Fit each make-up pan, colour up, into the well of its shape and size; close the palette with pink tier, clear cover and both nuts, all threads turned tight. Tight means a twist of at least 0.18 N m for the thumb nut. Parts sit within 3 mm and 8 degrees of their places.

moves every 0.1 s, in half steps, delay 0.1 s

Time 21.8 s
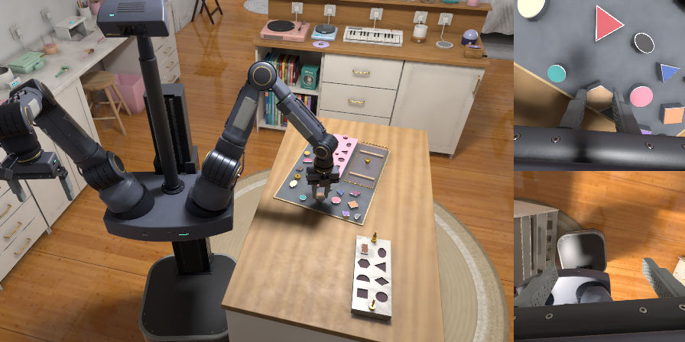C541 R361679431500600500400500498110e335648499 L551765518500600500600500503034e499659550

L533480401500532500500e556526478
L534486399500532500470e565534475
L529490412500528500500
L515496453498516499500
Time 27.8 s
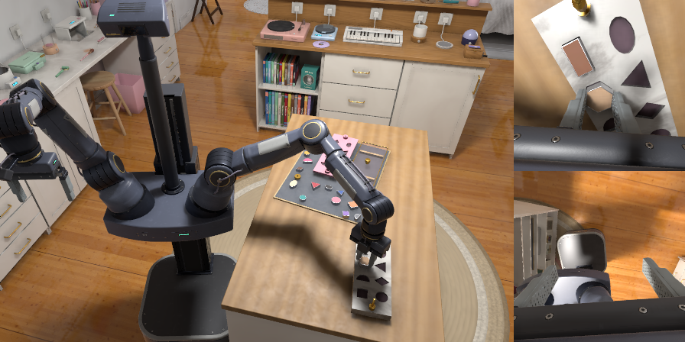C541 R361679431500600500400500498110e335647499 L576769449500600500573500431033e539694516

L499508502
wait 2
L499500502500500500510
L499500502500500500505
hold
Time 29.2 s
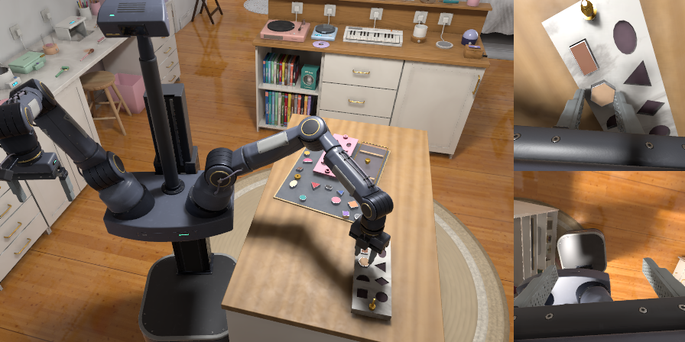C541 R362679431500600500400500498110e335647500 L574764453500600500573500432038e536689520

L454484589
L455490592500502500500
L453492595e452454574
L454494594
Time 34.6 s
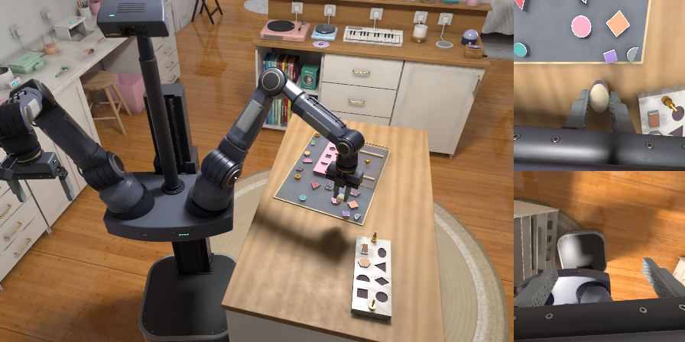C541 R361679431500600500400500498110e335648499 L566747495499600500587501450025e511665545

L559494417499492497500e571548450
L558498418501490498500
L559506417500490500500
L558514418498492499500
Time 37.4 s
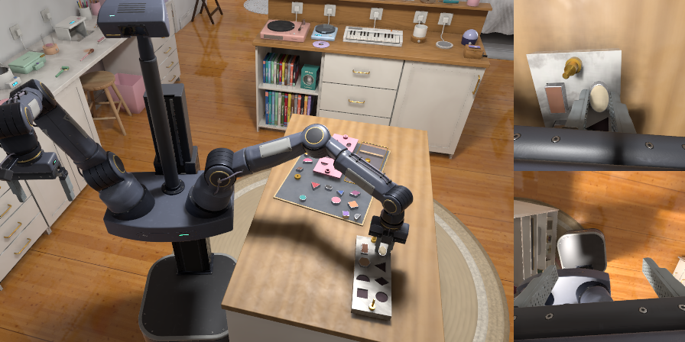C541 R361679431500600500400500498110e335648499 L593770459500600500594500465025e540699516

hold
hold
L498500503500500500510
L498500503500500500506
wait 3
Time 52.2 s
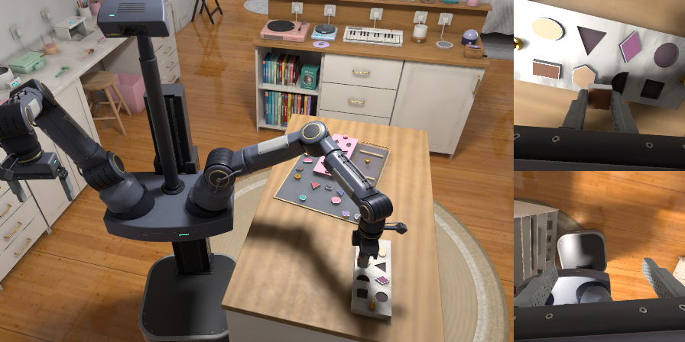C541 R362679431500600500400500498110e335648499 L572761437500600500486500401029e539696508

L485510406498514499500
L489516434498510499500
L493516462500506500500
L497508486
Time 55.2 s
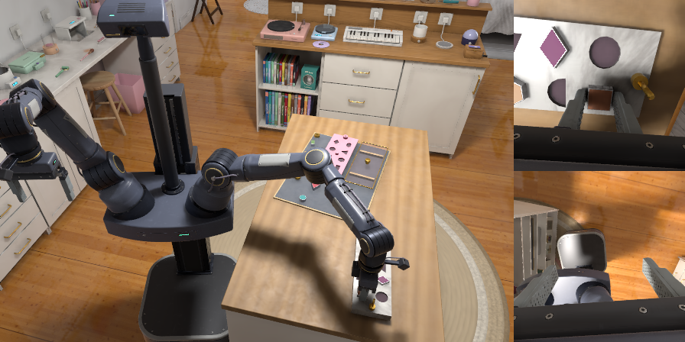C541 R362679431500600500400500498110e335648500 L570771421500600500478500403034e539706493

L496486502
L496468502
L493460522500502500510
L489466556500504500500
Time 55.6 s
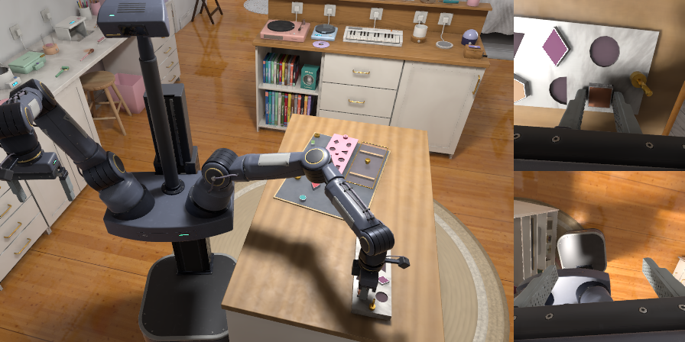C541 R362679431500600500400500498110e335648500 L570767422500600500477500403034e539703495

L487476589501504498500
L483484600500504500500
L481488603500506500500
L481492603500506500500
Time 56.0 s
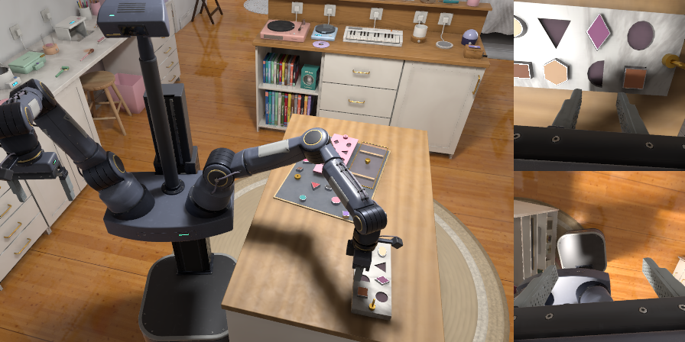C541 R362679431500600500400500498110e335648500 L566762440500600500474500403044e538693515

L481494603499506502500
L480494608
L480494608502504501500e468468589
L481496606502506501500
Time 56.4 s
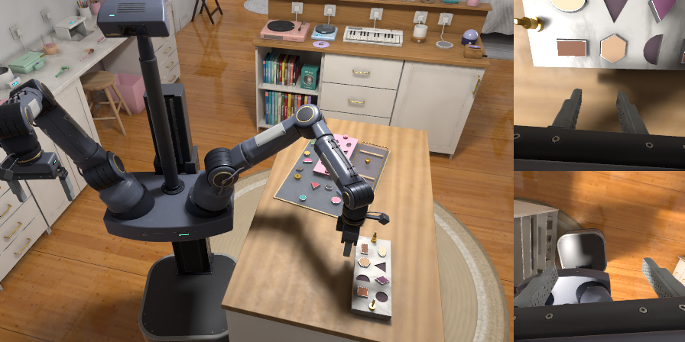C541 R362679431500600500400500498110e335647499 L562761462500600500471500404044e532685535

L481498603500506500500
L481498603500506500500
L480498605
L481498606502504501500e446488575
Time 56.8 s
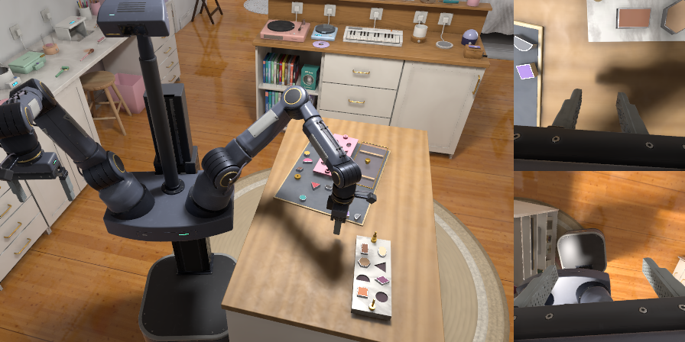C541 R361679431500600500400500498110e335647499 L558761484501600500466500406044e521678552

L481500606502506501500
L483500603500506500500
L481502603500504500500
L481502603500504500500e437508567
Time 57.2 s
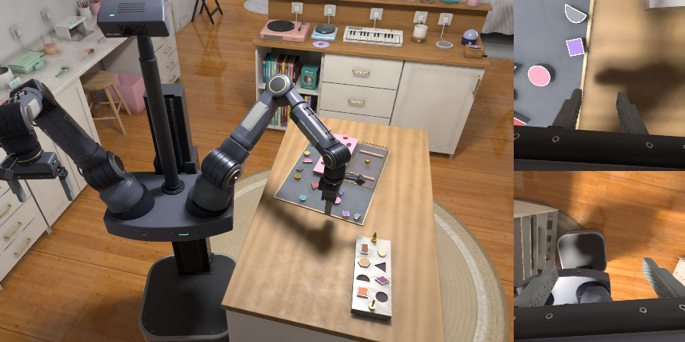C541 R361679431500600500400500498110e335648499 L554761506501600500463500407044e507677567

L482504604501506503500e437516567
L482506604502506501500e435516559
L482508602502504501500e435514551
L482510593500504500500e439516545
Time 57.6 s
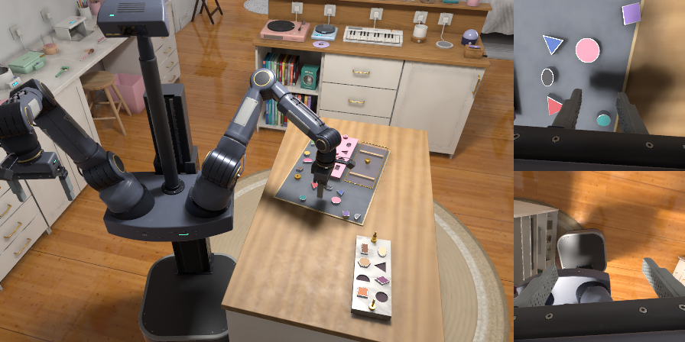C541 R361679431500600500400500498110e335648499 L549763530500600500459500409044e493680580

L487514574e453516534
L491518549500502500500e475514522
L495516523e492508509
L497508508e499502502
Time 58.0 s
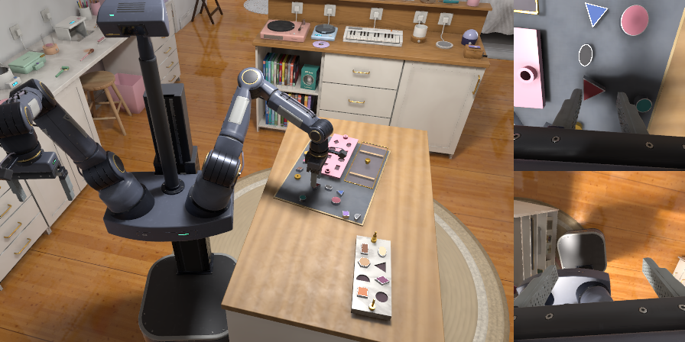C541 R361679431500600500400500498110e335647499 L547766542500600499457499410044e486683585

hold
hold
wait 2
L499500497
hold
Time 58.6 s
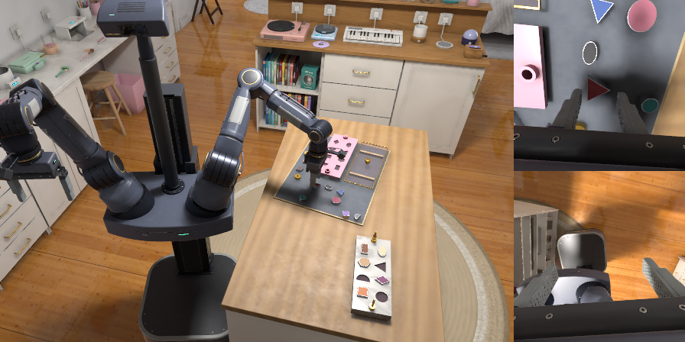C541 R361679431500600500400500498110e335647499 L547767542500600500457500409044e486683585

hold
hold
L501516503500494500500
L501530503500486500500
L501532503
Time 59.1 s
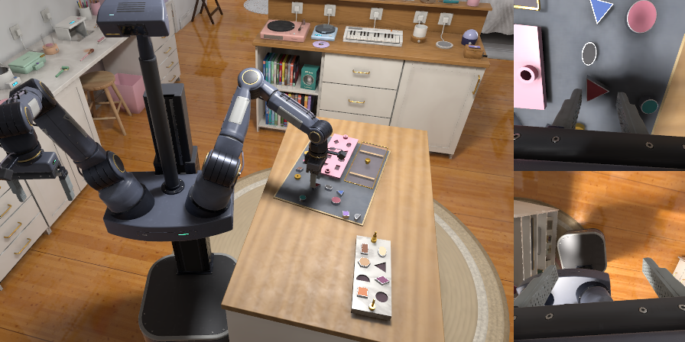C541 R361679431500600500400500498110e335647499 L547770542500600500462500407044e488684585

L499522502
L498512499
hold
hold
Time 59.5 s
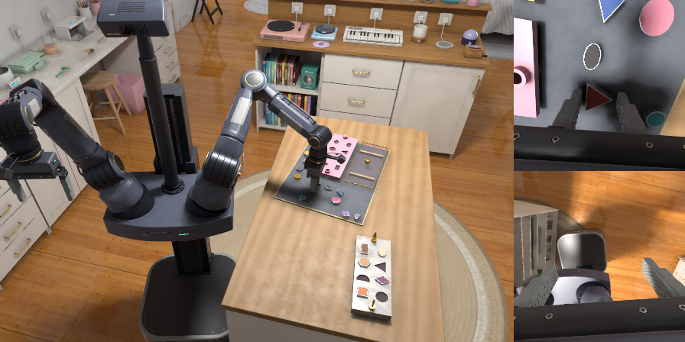C541 R361679431500600500400500498110e335647499 L547773542500600500463500407044e489685585

L499498502500500500460
L499498502500500500460
L500498500500500500460
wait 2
L499500502500500500466
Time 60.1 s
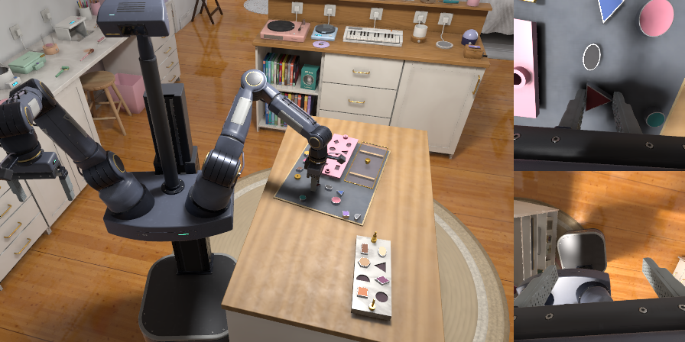C541 R361679431500600500400500498110e335647499 L547773542500600500463500407033e489685585

L499496502
L497478501e491494499
L501458494500498500500e490486494
L513454463500492500500e516478477
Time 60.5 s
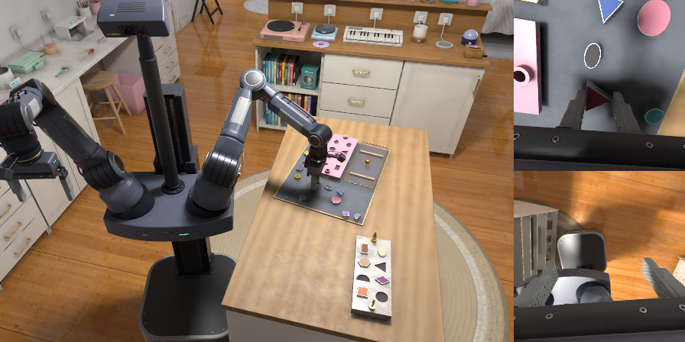C541 R361679431500600500400500498110e335648499 L547769542500600500464500407033e487684585

L530460429500486500500e550474458
L539472407500482500500e571478446
L541482400500480500500e576486439
L542488399500480500500e575490436
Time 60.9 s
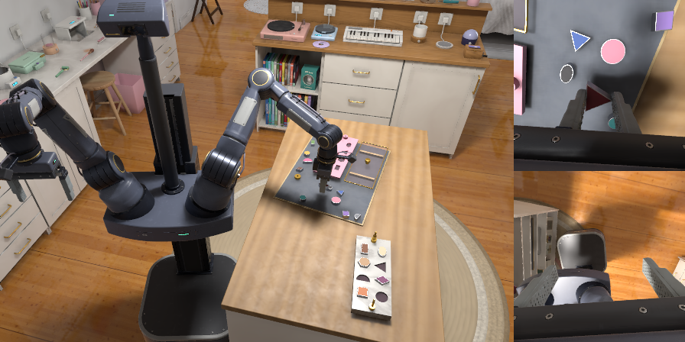C541 R361679431500600500400500498110e335648499 L555763524499600500475500403033e501679574

L541488396501480498500e574496430
L540490398499480497500
L541494400498482499500
L542494399498482499500
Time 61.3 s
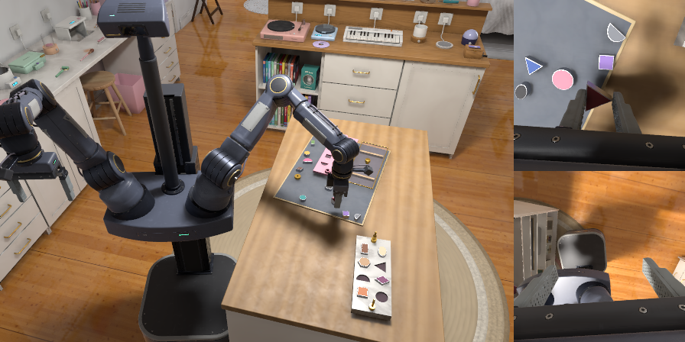C541 R361679431500600500400500498110e335648499 L565761502500600500490500401033e516679559

L543496397498480499500
L543496397500480500500
L541498400500480500500
L540498398499480497500e553542418
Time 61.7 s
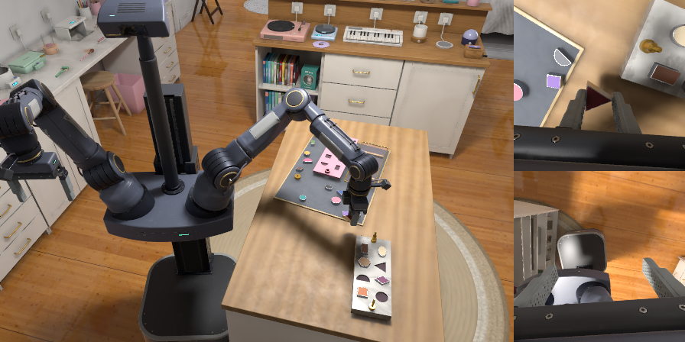C541 R362679431500600500400500498110e335648499 L575761480499600500505500400033e530684541

L540500398499480497500e546546415
L540502398498482499500
L541504400498482499500
L539506404499482497500
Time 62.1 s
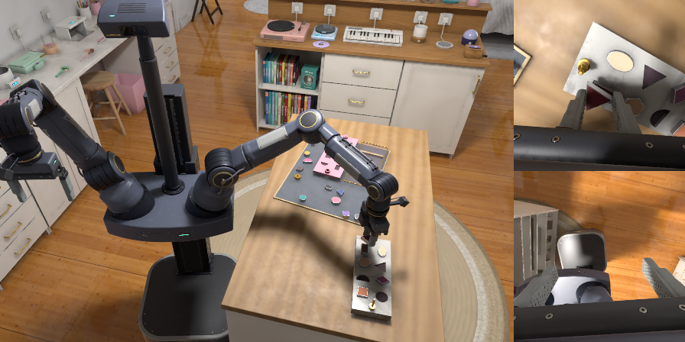C541 R362679431500600500400500498110e335648499 L584761459499600500519500402033e539695522

L535510413501482498500
L524514439501488498500
L514516466498494499500
L507510488498496499500
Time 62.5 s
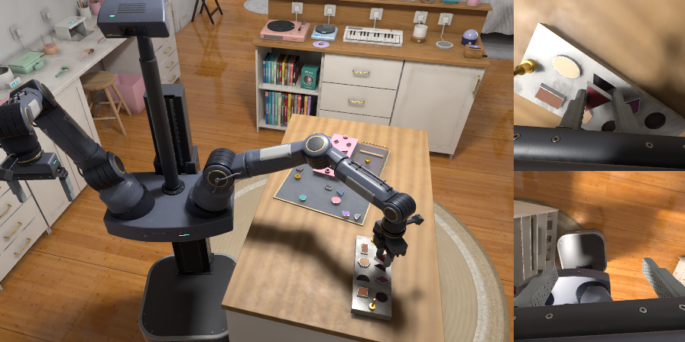C541 R362679431500600500400500498110e335648499 L590764444499600500528500404033e541703505

hold
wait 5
L498496503
hold
hold
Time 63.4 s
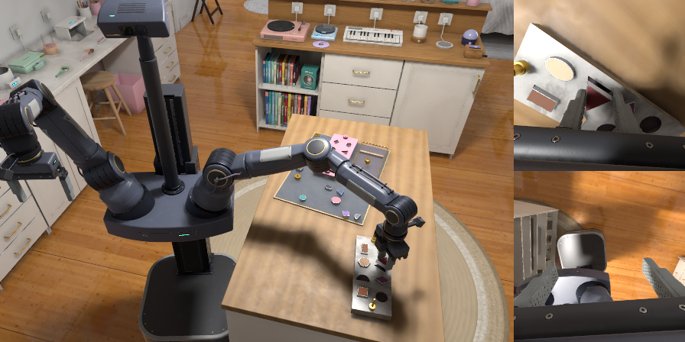C541 R361679431500600500400500498110e335648499 L590765444500600500529500404033e541703505

hold
L496510502
L498520503
L499520502
L499512502
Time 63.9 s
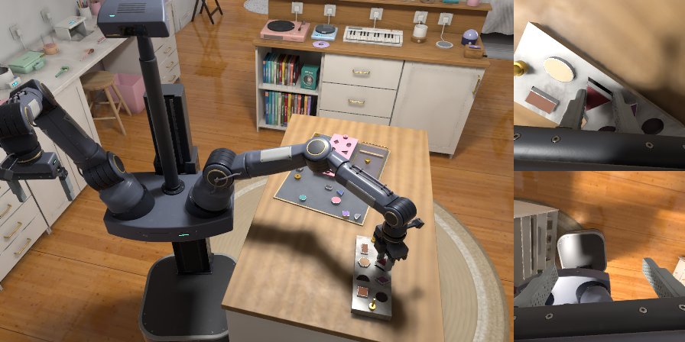C541 R362679431500600500400500498110e335648499 L590768444499600500529500404033e541705505

L499508502
L498506503
L498504503
hold
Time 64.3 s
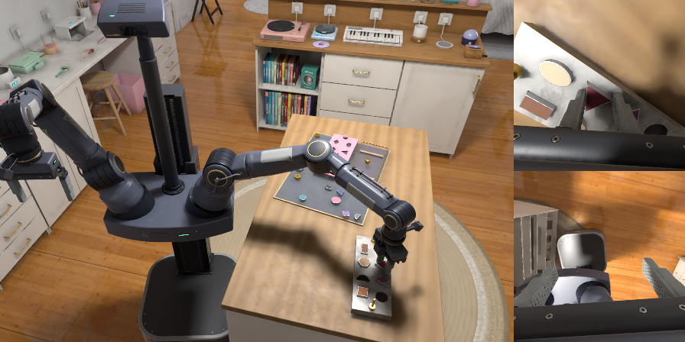C541 R362679431500600500400500498110e335648499 L590770444500600500529500404033e542706505

hold
L499500502500500500510
L499500502500500500506
hold
hold
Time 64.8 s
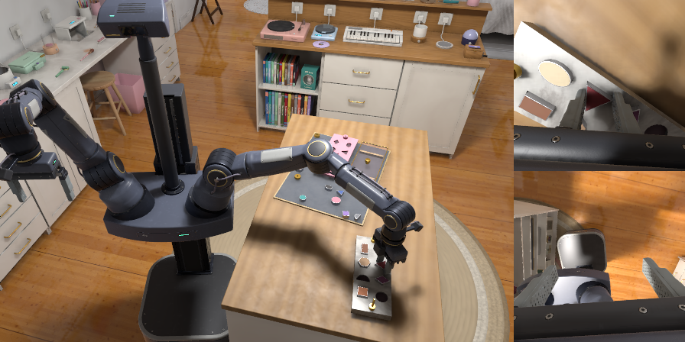C541 R361679431500600500400500498110e335648499 L590770444500600500529500404043e542706505

hold
hold
L496486502
L496468502
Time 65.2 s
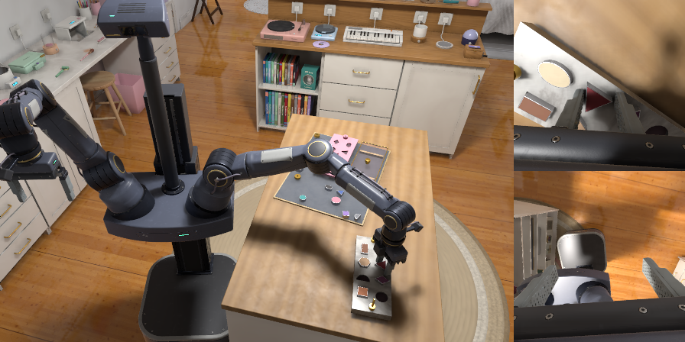C541 R362679431500600500400500498110e335648499 L590770444500600500529500404039e542705505

L492462521500502500500
L482466555500504500500
L472478586500506500493
L468484600500508500500
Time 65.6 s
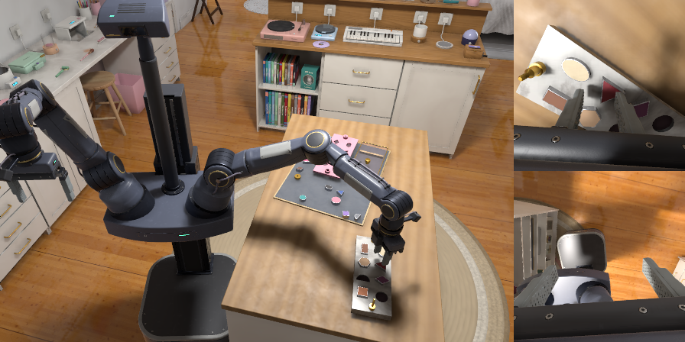C541 R362679431500600500400500498110e335648499 L587763454500600500527500404039e540698517

L467488599500508500500
L466492601500508500500
L466494604500508500500
L467494602499506502500
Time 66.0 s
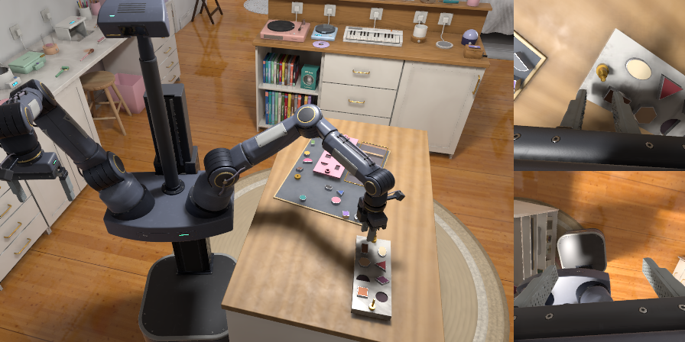C541 R361679431500600500400500498110e335648499 L580762475501600500521500402032e533688537

L468494600499506502500
L466494604502508501500
L466496601502508501500
L466496601500508500500
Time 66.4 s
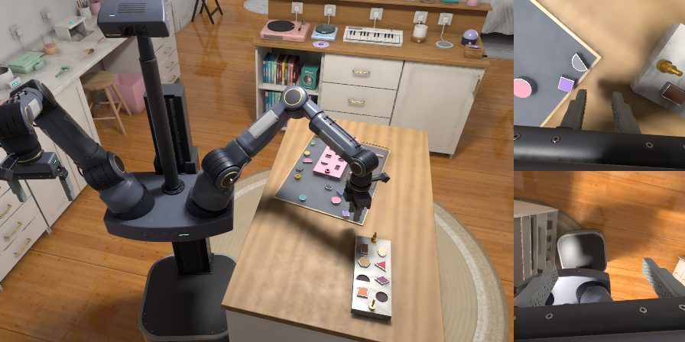C541 R361679431500600500400500498110e335648499 L573761496500600500516500401032e522680552

L466498604499506502500e442482567
L468498600499506502500e444488564
L467500602502508501500e440490562
L467500602502508501500e436494557
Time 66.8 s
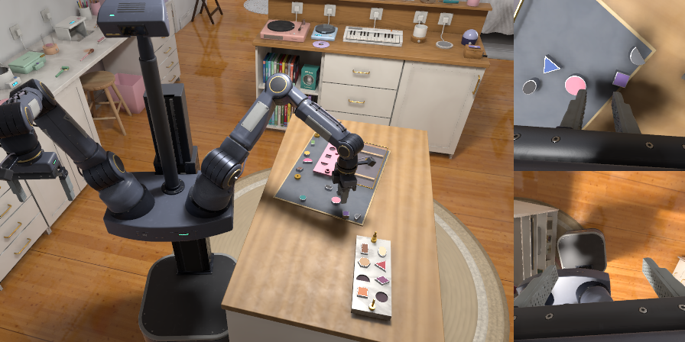C541 R362679431500600500400500498110e335647499 L566761518500600500510500401032e509676565

L467500599500506500500e437498553
L467500602500506500500e435500551
L467500602502508501500e435504547
L467502602502508501500e435510544
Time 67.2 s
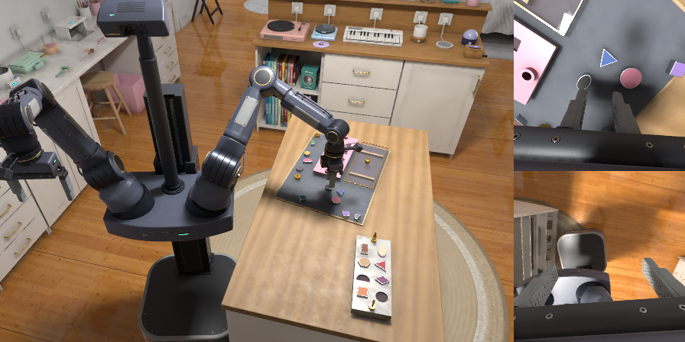C541 R361679431500600500400500498110e335648499 L559761539500600500505500400032e494676576

L466502601500508500500e434512542
L467502602500508500500e436514538
L467504602500508500500e441516534
L468506600502506501500e443518531
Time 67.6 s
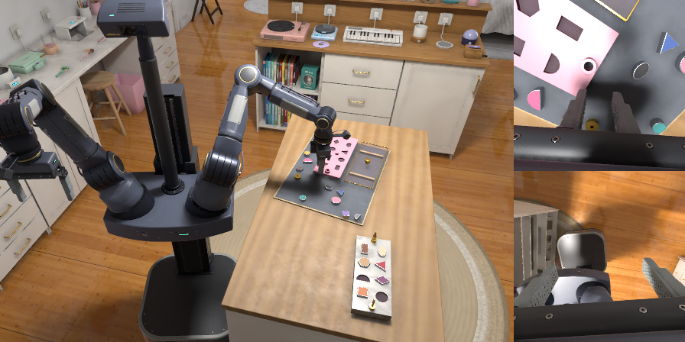C541 R361679431500600500400500498110e335648499 L551762561500600500499500400032e480680584

L468508598502506501500
L471510588500506500500
L476512572500506500500
L486516545
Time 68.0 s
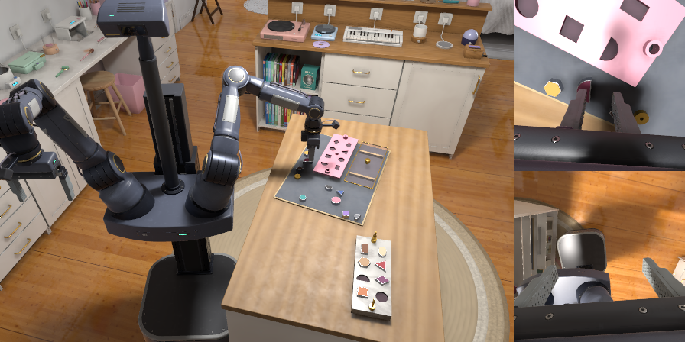C541 R361679431500600500400500498110e335648499 L545765581500600499494499400032e470684589

L492516524
hold
L499500502
hold
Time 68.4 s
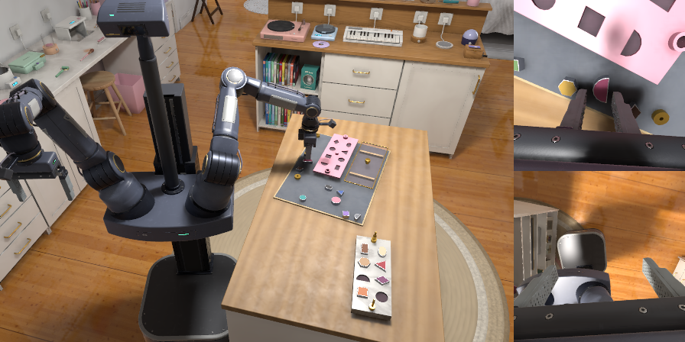C541 R361679431500600500400500498110e335648499 L544766583500600500494500400032e469685590

hold
hold
L499500497
L500500496
L500500496
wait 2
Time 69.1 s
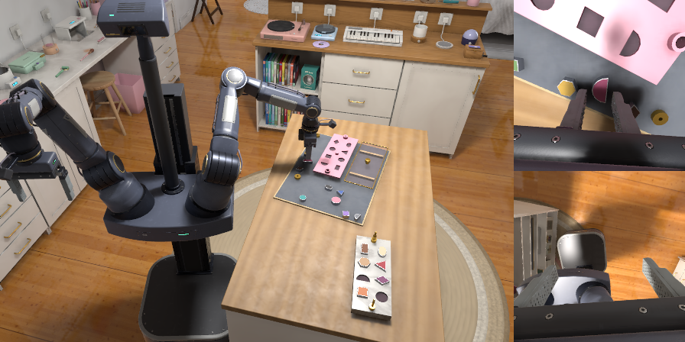C541 R361679431500600500400500498110e335648499 L544767582500600500494500400032e470685590

hold
L500516500
L500532500
L500534500
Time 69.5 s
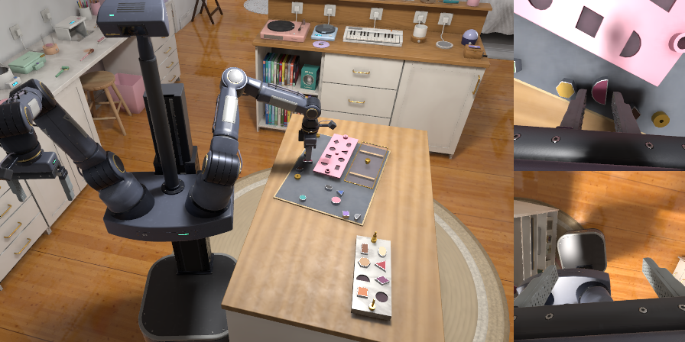C541 R361679431500600500400500498110e335648499 L544771582500600500494500400032e471686591

L500522500
L498510499
hold
hold
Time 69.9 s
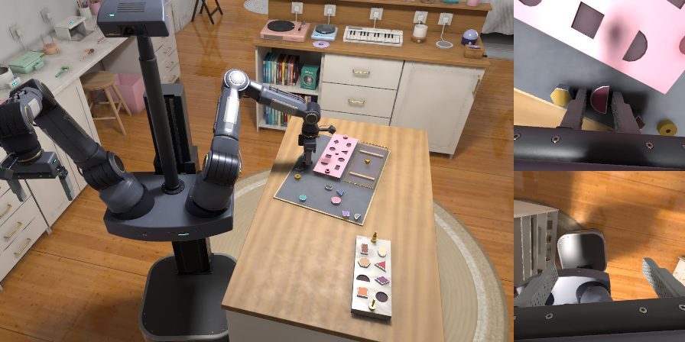C541 R361679431500600500400500498110e335648499 L544773582500600500494500400032e471688591

L499500502500500500468
hold
hold
hold
hold
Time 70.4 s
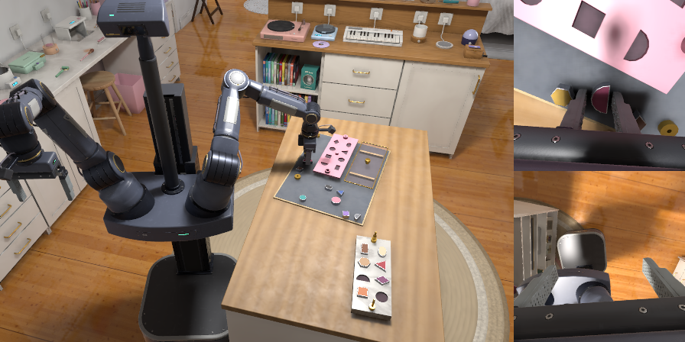C541 R361679431500600500400500498110e335648499 L544773582500600500494500400024e471688591

hold
L498494499
L498476499e494494499
L500458493e493486493
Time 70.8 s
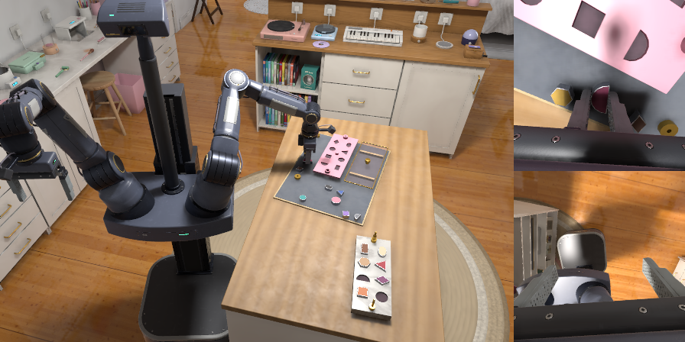C541 R361679431500600500400500498110e335648499 L544772582500600500494500400021e471687591

L507456462e507476485
L513466426500502500500e523472479
L518476403500504500500e536472476
L520484392500504500500e545476474
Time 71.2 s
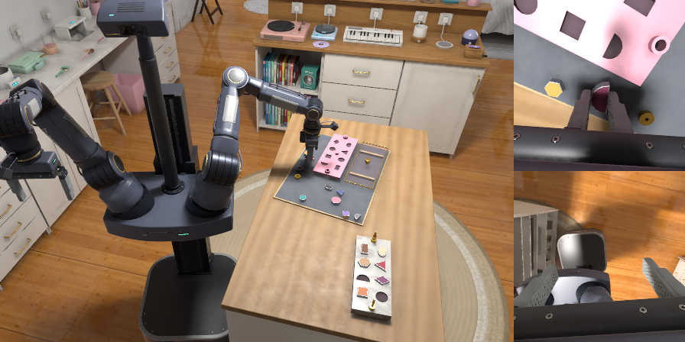C541 R361679431500600500400500498110e335648499 L546764572500600500493500400021e474682587

L518488391500504500500e550478472
L517490393e553482472
L519490394498504499500
L518492391
